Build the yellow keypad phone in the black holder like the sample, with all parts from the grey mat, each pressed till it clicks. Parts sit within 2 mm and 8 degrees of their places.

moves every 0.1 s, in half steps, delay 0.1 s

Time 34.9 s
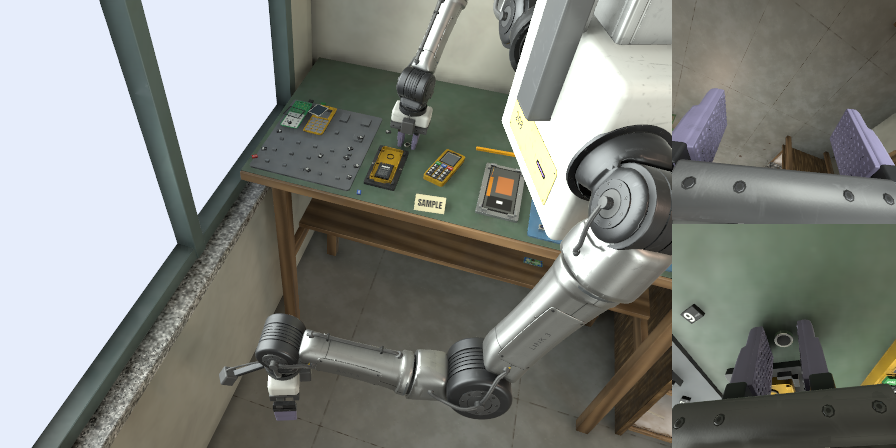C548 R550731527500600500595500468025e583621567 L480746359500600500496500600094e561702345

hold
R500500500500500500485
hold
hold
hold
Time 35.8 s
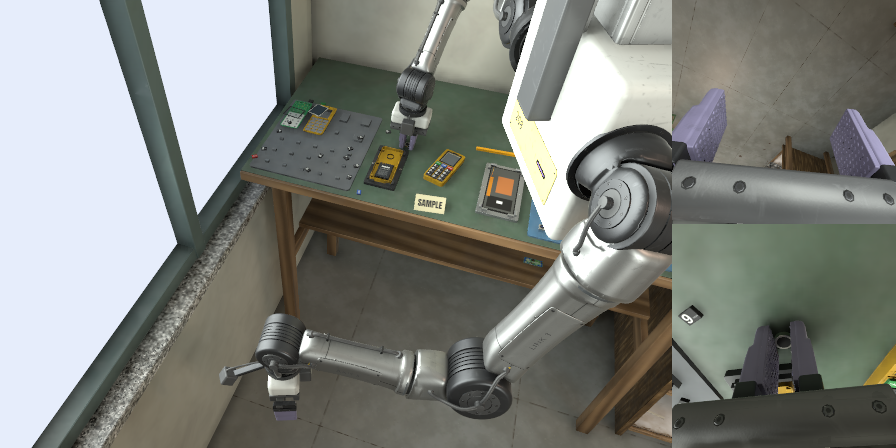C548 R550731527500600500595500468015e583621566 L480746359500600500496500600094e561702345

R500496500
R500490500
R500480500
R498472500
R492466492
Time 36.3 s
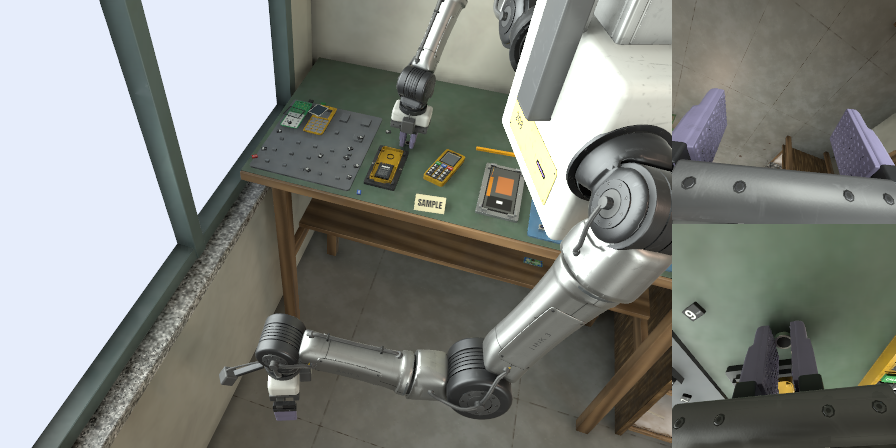C548 R550729527500600500595500468015e583619567 L480746359500600500496500600094e561702345

R482466479
R467476457
R452488440
R452504440
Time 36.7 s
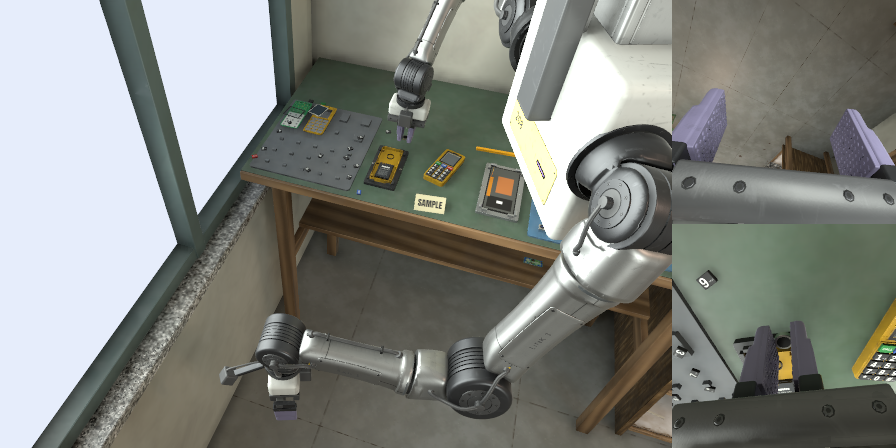C548 R547723523500600500595500468015e583618567 L480746359500600500496500600094e561702345

R460514452
R476518472
R489516487
hold
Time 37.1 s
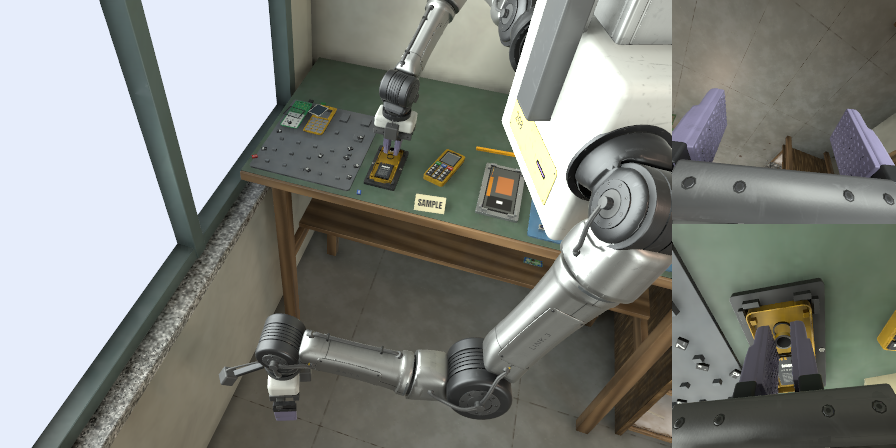C548 R538725513500600500595500468015e579630565 L480746359500600500496500600094e561702345

hold
hold
R502504500498502500500
R502510500
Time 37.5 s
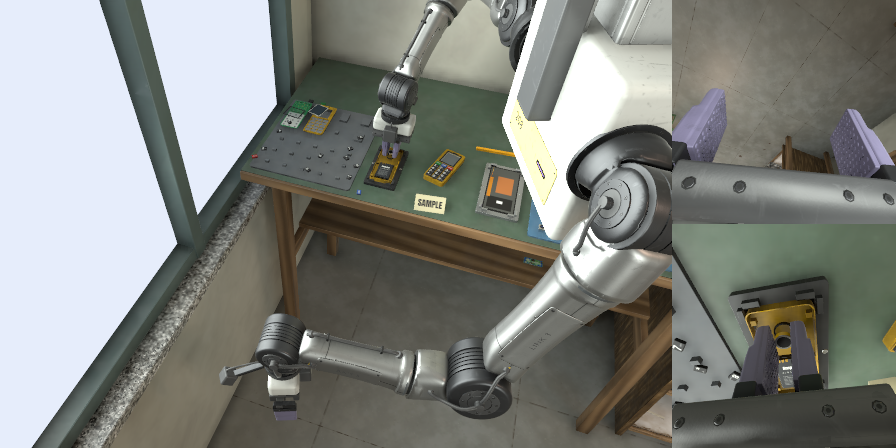C548 R538726512500600500595500468015e578632565 L480746359500600500496500600094e561702345

R500512500
R500510500
R500508500
R500508500
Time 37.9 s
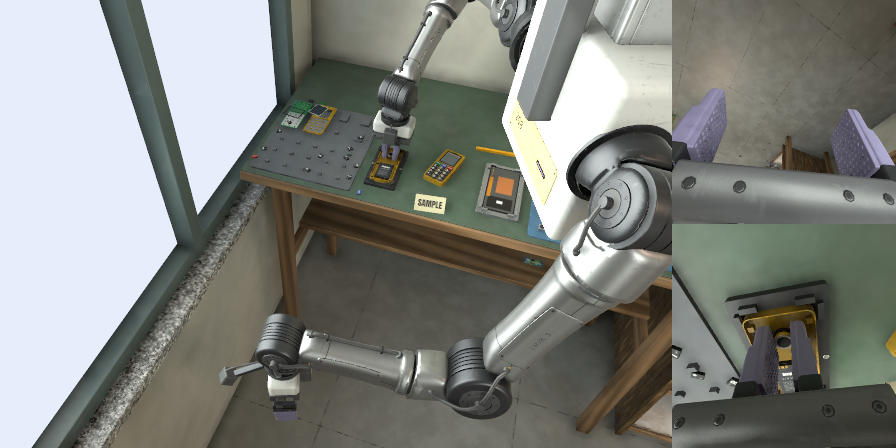C548 R538728512500600500595500467015e578633565 L480746359500600500496500600094e561702345

R500510500
R500512500
R500512500
hold
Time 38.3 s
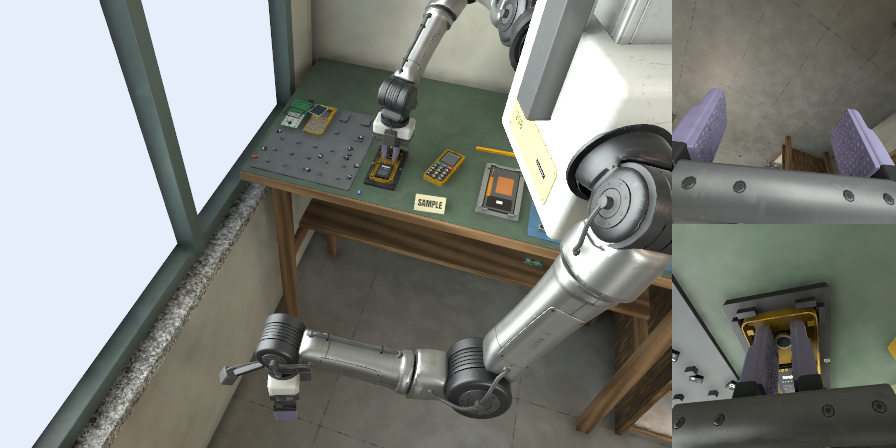C548 R538729512500600499595500467015e578634564 L480746359500600500496500600094e561702345

hold
hold
hold
R500506500
R500502500500500500515
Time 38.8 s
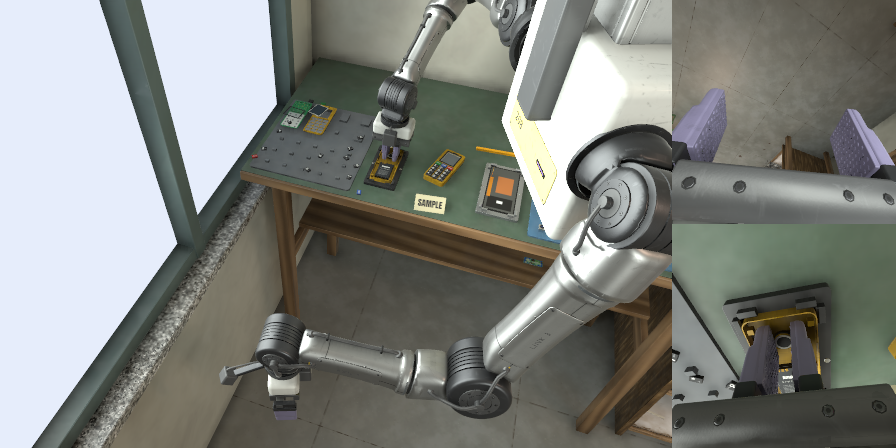C548 R538729512500600500595500468015e578634564 L480746359500600500496500600094e561702345

R500502500500500500504
hold
hold
hold
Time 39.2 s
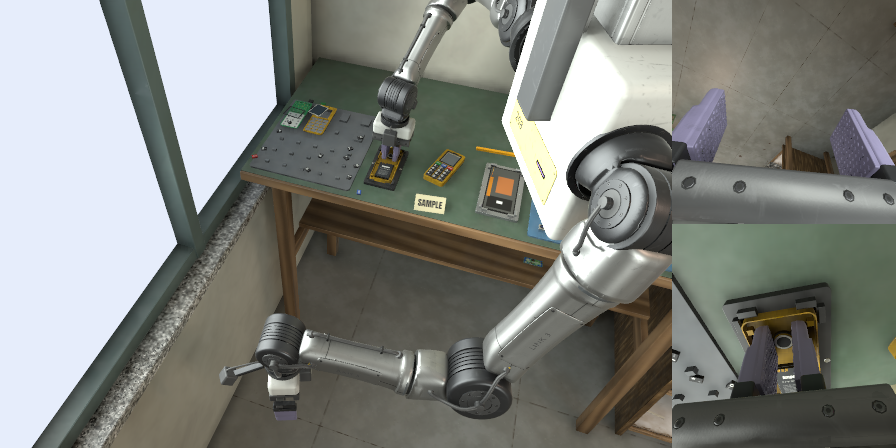C548 R538729512500600500595500467020e578634564 L480746359500600500496500600094e561702345

hold
R500500500500500500497
hold
R500500500500500500491
R500500500500500500491
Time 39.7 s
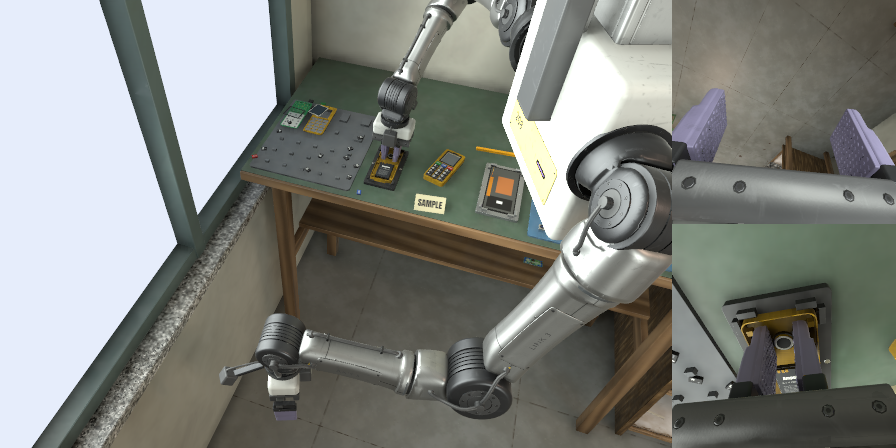C548 R538729512500600500595500467018e578634564 L480746359500600500496500600094e561702345

R500496500
R500482500500500500515
R498468501500500500540
R488464507500500500540
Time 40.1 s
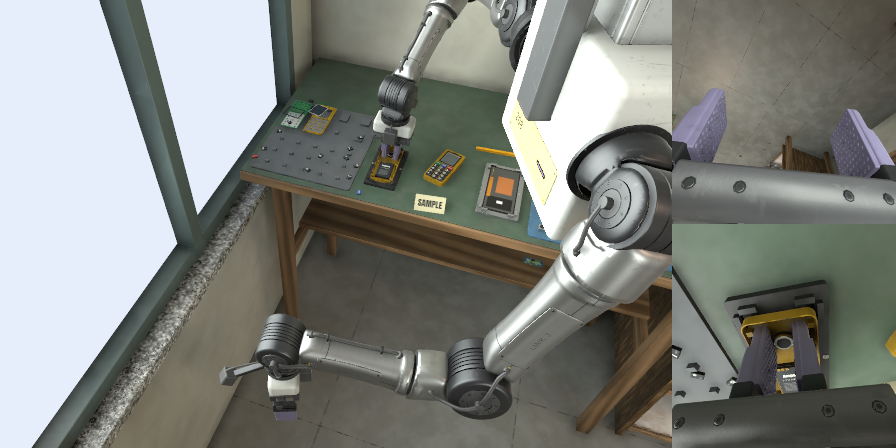C548 R538727512500600500595500468019e578633565 L480746359500600500496500600094e561702345

R476468517500500500536
R452478530502502500500
R430490545502504499500
R415498556502506499500
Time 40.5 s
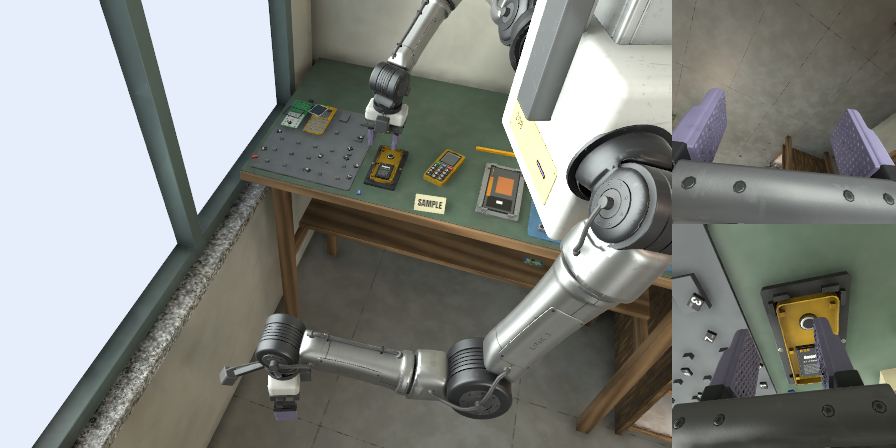C548 R531721517500600500594500467054e578628565 L480746359500600500496500600094e561702345

R408500561
R406498560502504500500e473520492
R406498560502506500500
R404500562502506500500
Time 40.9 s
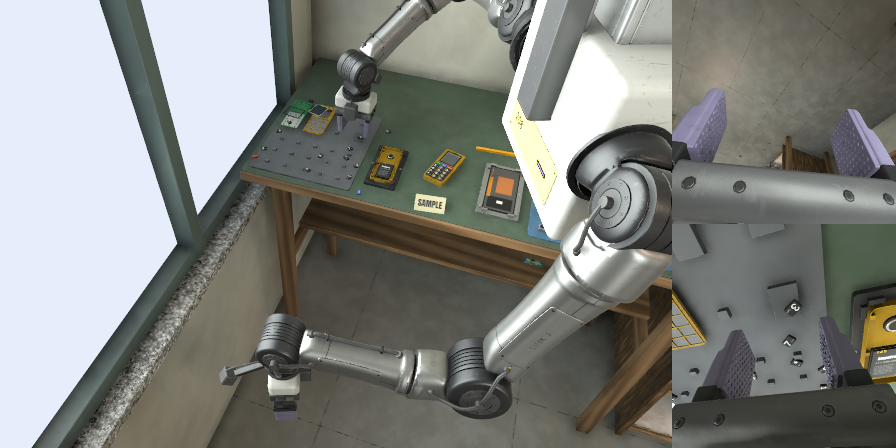C548 R512721530501600501593500463059e574632564 L480746359500600500496500600094e561702345

R406502560502506500500
R406500560502506500500
R405500562502506500500
R405500562504504501500
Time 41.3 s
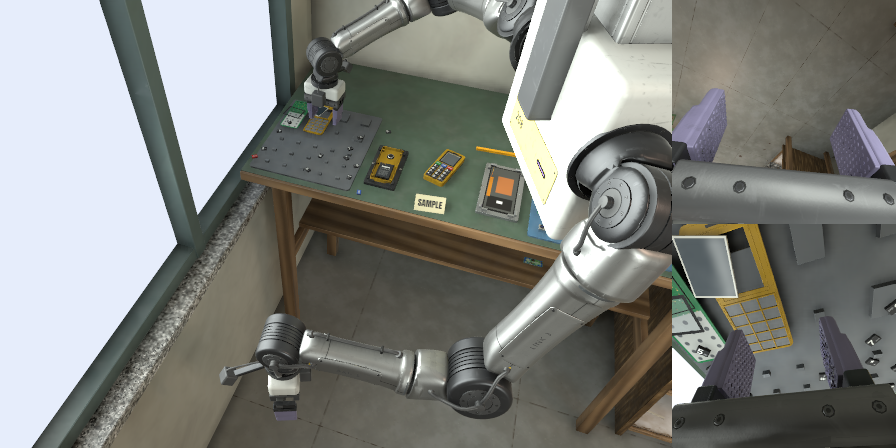C548 R493721543501600502591500459059e566640560 L480746359500600500496500600094e561702345

R410500559504504501500
R425504548502504500500
R442508538502504500500
R466512523
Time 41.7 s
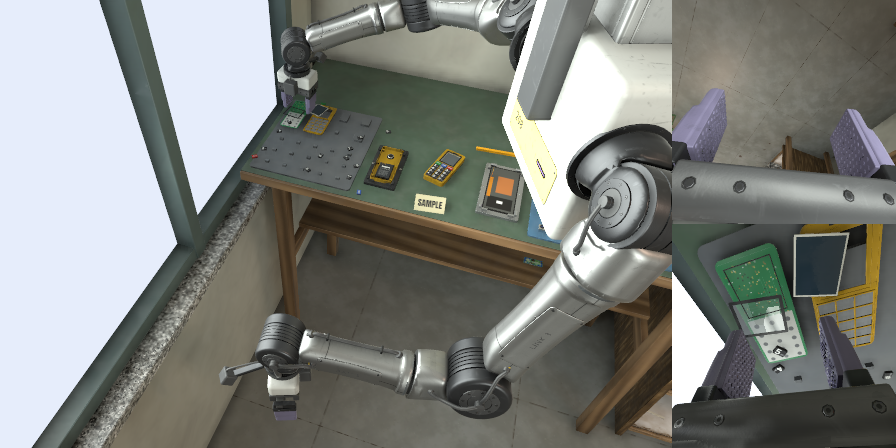C548 R475721555501600502590500457059e554648553 L480746359500600500496500600094e561702345

R485512511
R497510503
hold
hold
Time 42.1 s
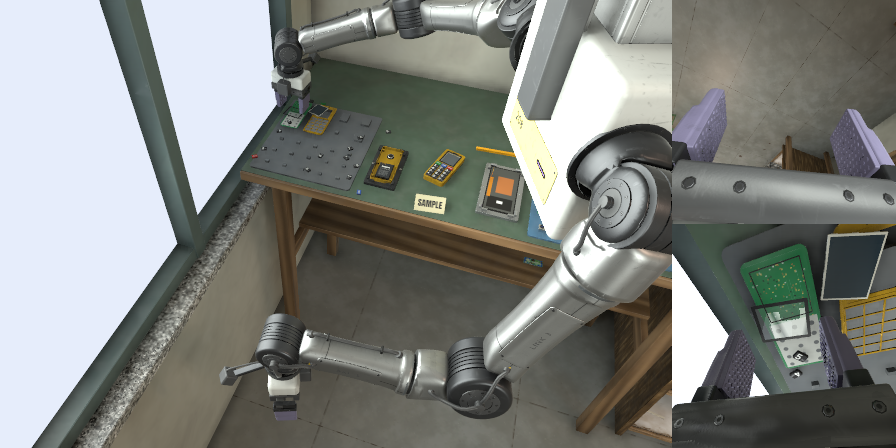C548 R472723557501600503590500456059e549650550 L480746359500600500496500600094e561702345

hold
R499492496500514500464
R497484485500532500500
R494486472498560501500
R493496461495580503500
